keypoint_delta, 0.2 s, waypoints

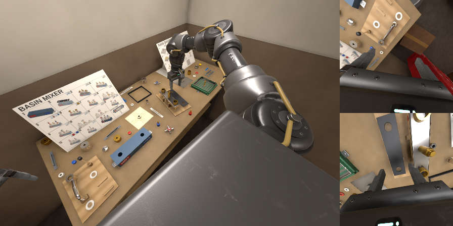R 41 532 663, -1 100 0, -82 -1 -58, 64. L -455 412 -2, 0 100 0, -25 0 -97, 110. Base. Camera 644, 0 79 61, 100 0 0

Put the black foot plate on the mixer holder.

R499546500501499499501500499 L500500501 B500500500
